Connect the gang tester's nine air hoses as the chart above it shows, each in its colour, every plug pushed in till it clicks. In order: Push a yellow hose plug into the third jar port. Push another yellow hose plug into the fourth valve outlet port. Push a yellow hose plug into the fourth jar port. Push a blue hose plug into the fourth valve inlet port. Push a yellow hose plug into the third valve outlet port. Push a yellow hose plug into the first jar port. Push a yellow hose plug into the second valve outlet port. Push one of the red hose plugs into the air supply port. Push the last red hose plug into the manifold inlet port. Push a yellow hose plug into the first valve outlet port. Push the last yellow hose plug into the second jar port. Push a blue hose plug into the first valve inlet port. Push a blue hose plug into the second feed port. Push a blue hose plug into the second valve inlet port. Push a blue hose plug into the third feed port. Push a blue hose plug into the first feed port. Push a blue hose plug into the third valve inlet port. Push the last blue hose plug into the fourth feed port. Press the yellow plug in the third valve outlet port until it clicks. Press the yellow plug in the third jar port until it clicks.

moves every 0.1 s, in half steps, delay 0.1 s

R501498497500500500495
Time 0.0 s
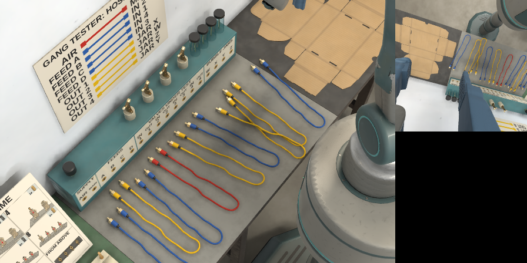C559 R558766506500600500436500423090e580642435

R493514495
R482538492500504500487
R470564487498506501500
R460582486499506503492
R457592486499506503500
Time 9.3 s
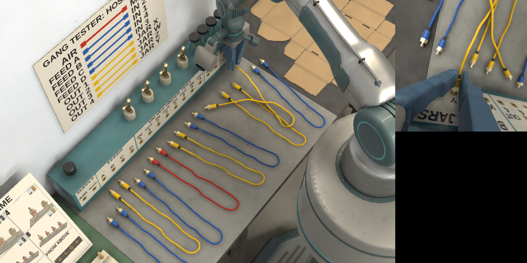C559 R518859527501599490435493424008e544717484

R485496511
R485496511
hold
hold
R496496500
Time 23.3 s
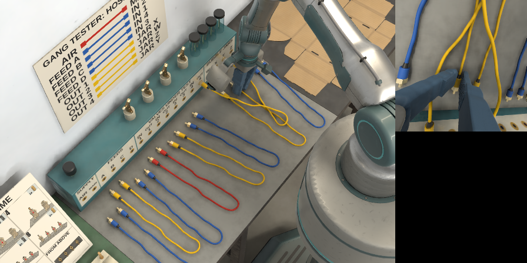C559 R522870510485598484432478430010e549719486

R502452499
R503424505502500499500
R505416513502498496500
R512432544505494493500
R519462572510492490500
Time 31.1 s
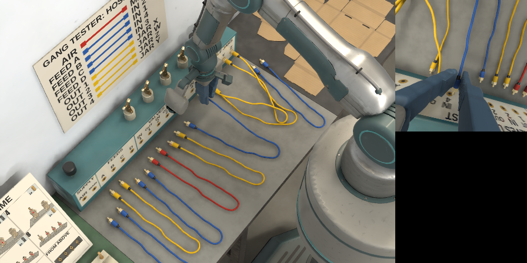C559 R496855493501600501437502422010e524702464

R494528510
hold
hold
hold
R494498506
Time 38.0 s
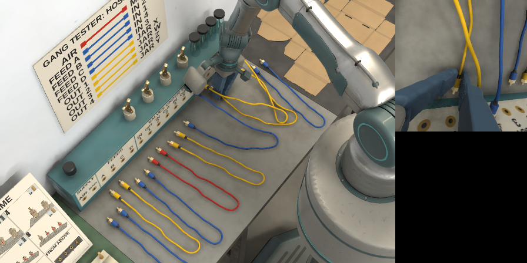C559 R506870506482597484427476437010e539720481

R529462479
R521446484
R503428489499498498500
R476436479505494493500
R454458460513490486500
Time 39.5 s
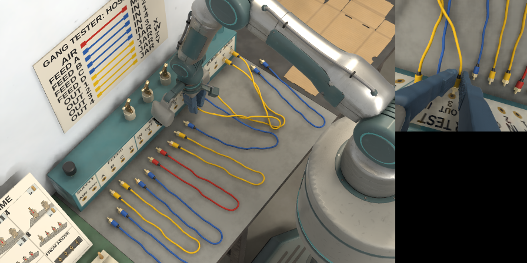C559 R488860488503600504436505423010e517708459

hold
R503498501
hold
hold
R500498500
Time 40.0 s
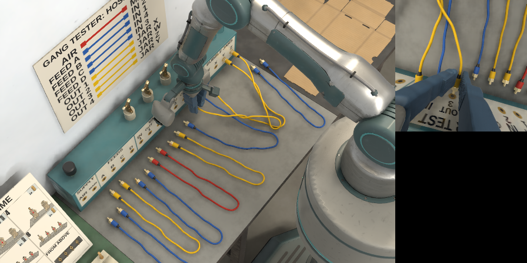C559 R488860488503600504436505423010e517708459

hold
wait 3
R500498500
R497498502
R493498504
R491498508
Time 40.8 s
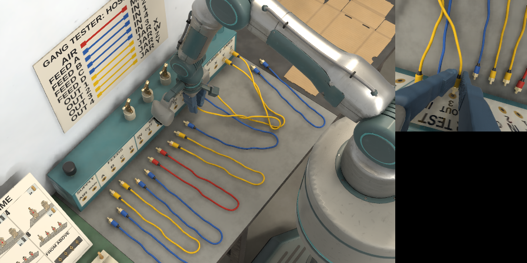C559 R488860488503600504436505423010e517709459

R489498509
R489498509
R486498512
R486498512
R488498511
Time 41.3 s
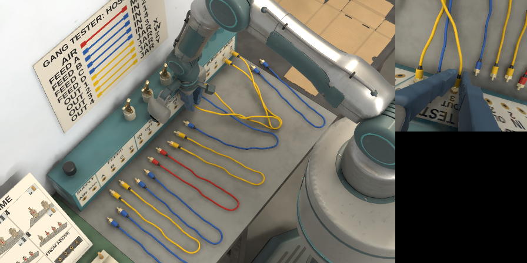C559 R486860490503600503436505423010e517711460

hold
hold
R498498501
R501498497503500501514
R501498497502500499506
R501498497500500500500
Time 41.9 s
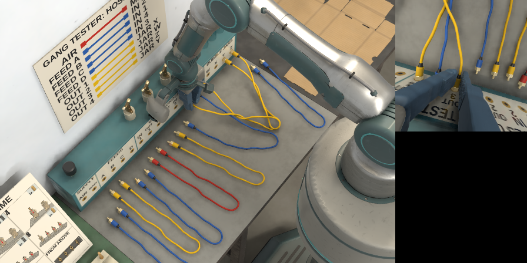C559 R485860491503600504436505423010e517711459

R502498496
hold
hold
R502494499
R503472494
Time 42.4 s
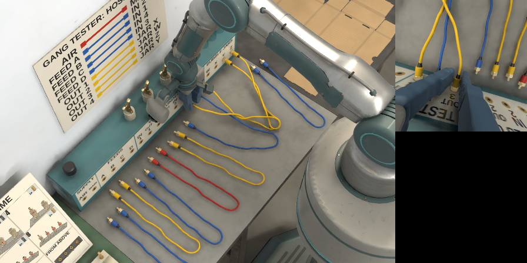C559 R485860491503600504436505423016e516711459

R503454485497498502504
R498462460489492509500
R492484438478486515508
R489498428475482517500
R485502430476484518500
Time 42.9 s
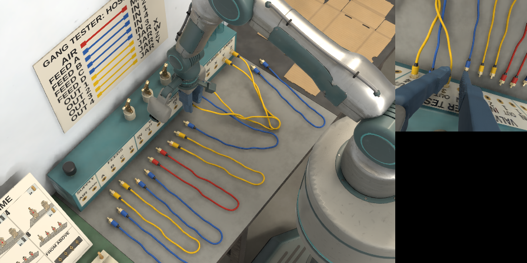C559 R484853483498600496440495420024e518703458

R487504441478486515500
R491502457484490512500
R496500477
R501498490497498502505
hold
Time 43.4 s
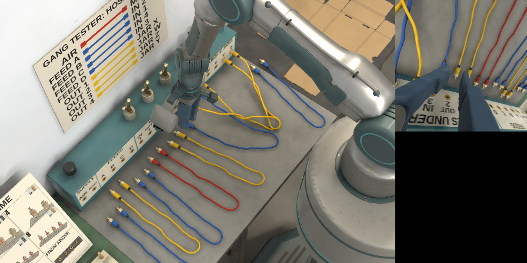C559 R481854470488597480451477416024e518704458

hold
R502498499500500500497
hold
hold
R500516496
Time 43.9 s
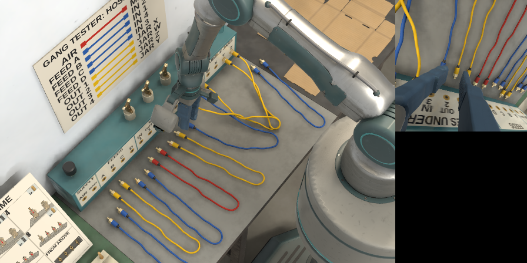C559 R481854469488597479451476416026e518704458

R499536491500500500494
R496552486
R495556487
R497548488
R499532491
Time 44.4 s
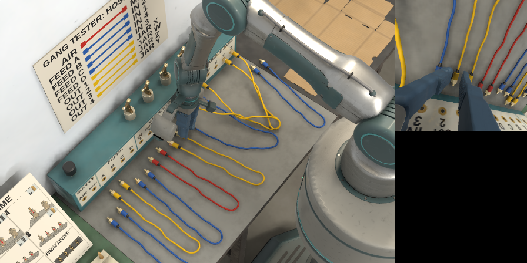C559 R480866467489597479451476416020e514716458

R501518495
R501510497501500502503
R501504497
hold
hold
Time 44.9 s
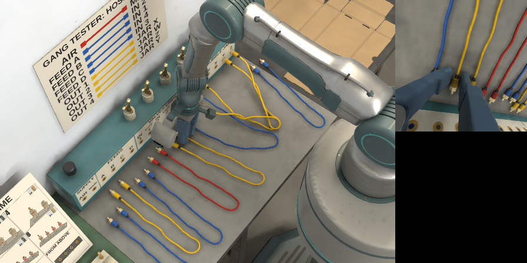C559 R479870466488597480451476416021e514718458

hold
hold
hold
R502504499498500501479
hold
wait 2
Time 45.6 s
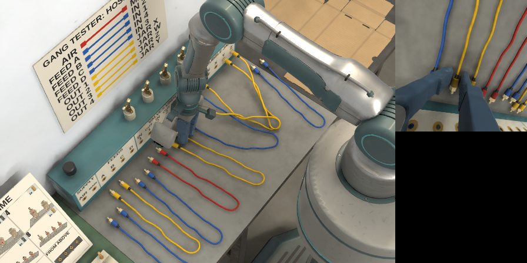C559 R480870466488597479451476416011e514718458

hold
hold
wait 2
R506476499
R514444501502500499500
R525414507503502498500
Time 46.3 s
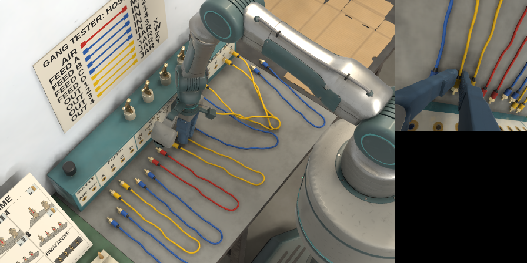C559 R480869466488597479451476416010e514717458

R536398510502504496500
R540394514502506496500
R543398519502506496500
R553410532504506495500
R563426549506508494500
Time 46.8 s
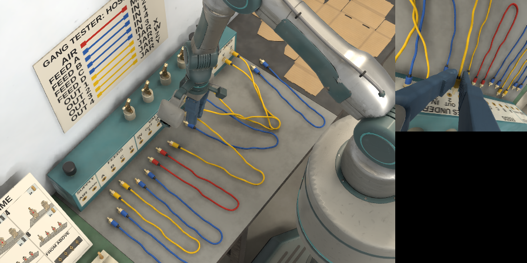C559 R488843470488598483448479417010e523692457

R570454566508508493500
R572480581508508493500
R567504588508510493500
R559524591508510493500
R537550585508508493500
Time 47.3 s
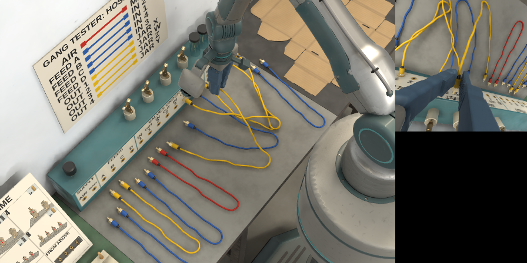C559 R506833488492599489440487421010e537683463

R515570574506506494500
R497584559505504497500
R489584545505502497500
R486572531
R488554519
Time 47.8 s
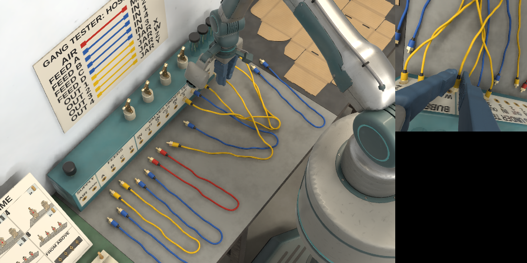C559 R509854508496600493436492424010e536707476

R493530508
hold
hold
hold
R496498500
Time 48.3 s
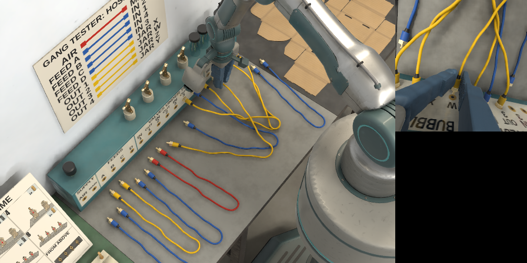C559 R508860510496600494436493424010e536711477

R492498502
R490498503
R490498506
R488498507
R487498510
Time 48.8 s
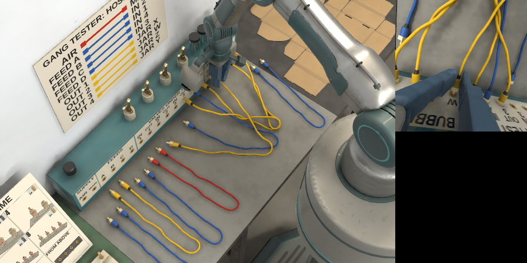C559 R505860512496600494436493424010e535712477

R484498509
R484498512
R485498511
R490498506
hold
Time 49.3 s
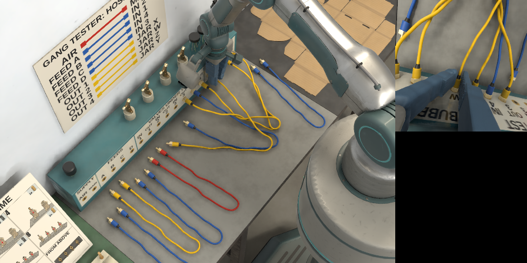C559 R504860513496600494436493424010e534714477

hold
R496498500
R498498497501500502515
R498498497501500502506
hold
hold
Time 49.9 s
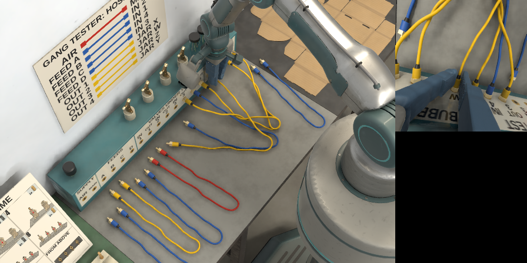C559 R503860513496600494436493424015e535713477

R501494495
R502474492
R498456485
R482460457498498501500
R463478429495494503504
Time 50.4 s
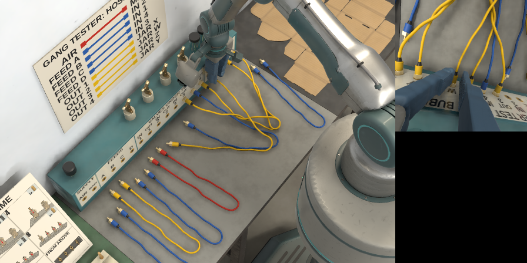C559 R503854511495600494436493424016e535709475

R454492416494492506500
R452498412492492507505
R453502411491492505500
R453500411491492505500
R452500412492494507500
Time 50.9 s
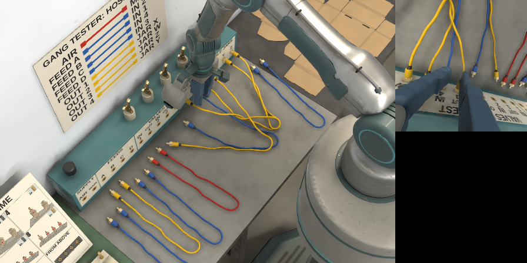C559 R490853488492599488442485420022e526704466

R450502413492494507503
R451502415492492507500
R456500419493492504500
R466498434493494504500
R475498452495496503500
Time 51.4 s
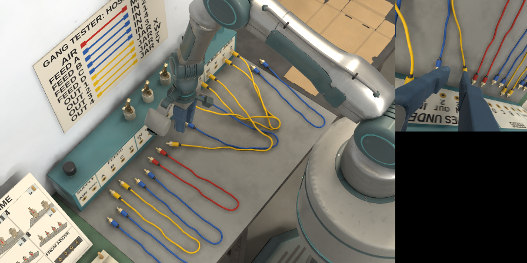C559 R476854464488597481449477417025e515704454

R488498475
R498498492499500503504
hold
hold
hold
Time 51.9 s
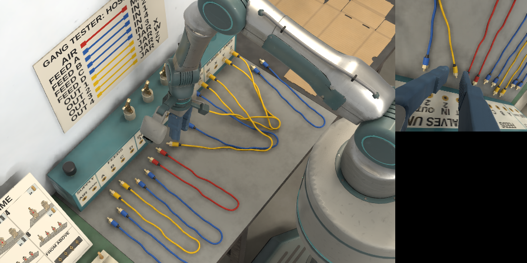C559 R475854461487597480450476417029e513704452

R502496499500500500497
hold
hold
R502498499
hold
R502498499500494500500
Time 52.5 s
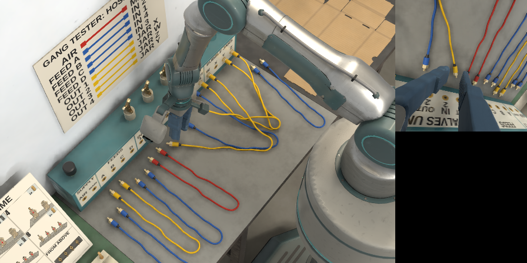C559 R475854461487597480449476417026e513704452

R502500496500486500500
R504502495500478500497
R505502493500470500500
R507502492500466500494
R507502492500464500500
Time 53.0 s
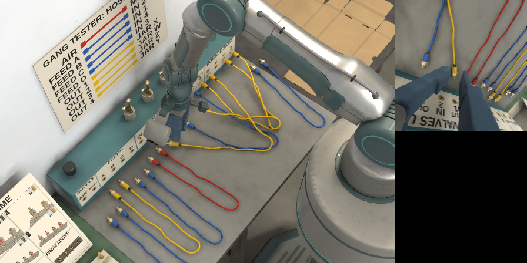C559 R475855460491597478463476410023e513705452

R505516493500468500500
R506542494500478500500
R504558495500488500500
R503558498500494500500
R502544499
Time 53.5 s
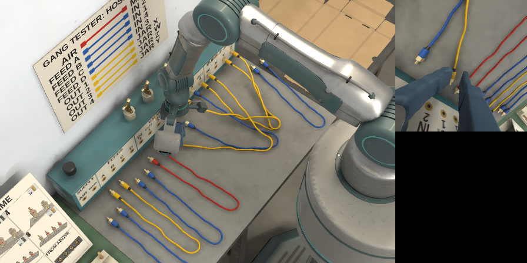C559 R476863459497597476486476404020e510713452

R502528499
R502512499
hold
hold
R502502499498500501481
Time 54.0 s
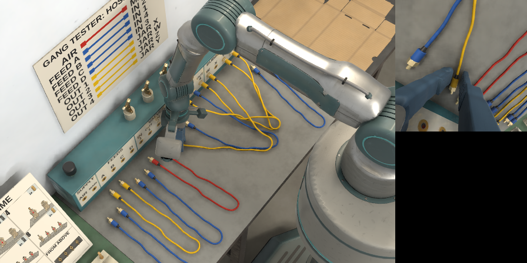C559 R476870459497597476487476404019e509720453

hold
hold
hold
hold
hold
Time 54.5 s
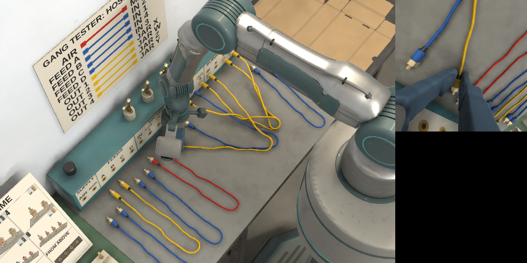C559 R476870459497597476488475404010e509720453

hold
hold
R501478497
R502450496500502500500
R503420501502506499500
R505408504503510498500
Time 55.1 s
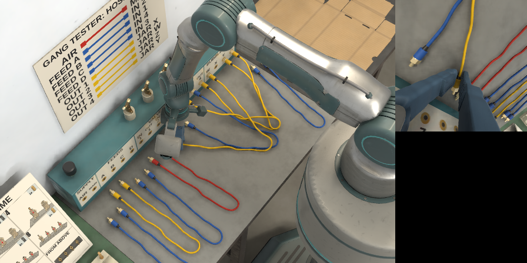C559 R476865459496597476487476404010e510715452

R505432513506520499500
R506468522508528498500
R506490527508532498500
R507496524510534497500
R507498524511534496500
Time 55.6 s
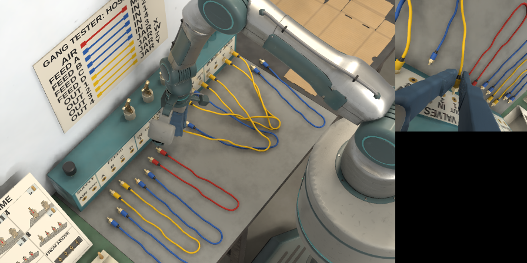C559 R477852464493598484464482408010e514701451

R507498524510534494500
R506508527509534495500
R502518527509530495500
R494532522505520497500
R490538515503510498500
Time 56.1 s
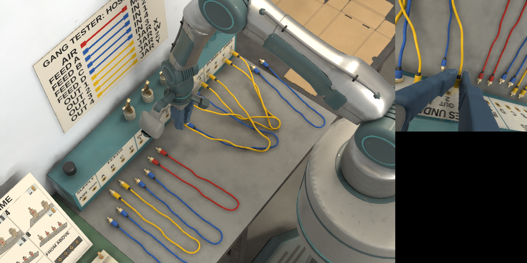C559 R478854470495600493439491421010e513703452

R493526508
hold
hold
hold
hold
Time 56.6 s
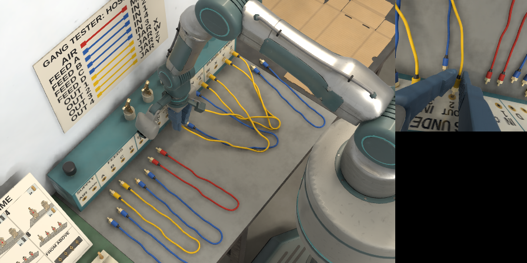C559 R476860472495600495436493424010e512709452

R499500503
R498500504
R494498506
R491496508
R490496510
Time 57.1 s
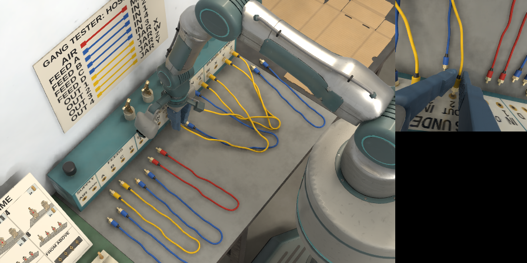C559 R475860473496600495436493424010e512709453

R490498510
R486498512
R486498512
R486498512
hold
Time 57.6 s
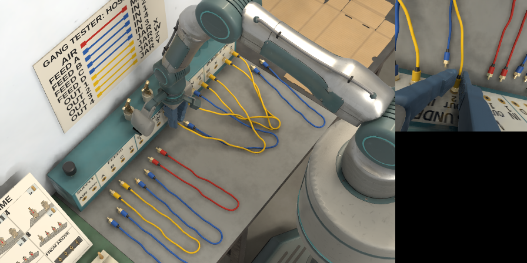C559 R473860475496600494436493424010e511711453

hold
R498498504
R500498500501500502515
R502498499501500502506
hold
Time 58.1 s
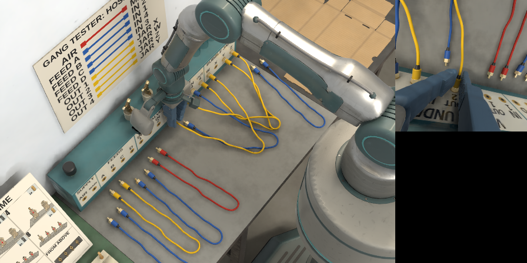C559 R472860476496600494436493424014e512711453

hold
R503494498
R504476495
R502460487
R491462464
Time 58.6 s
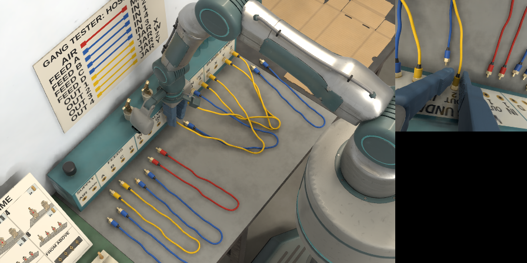C559 R472857475495600495436493424016e512709453

R477476437500498500505
R468490421500496500500
R465498416500496500508
R466500418
R469500423500498500500
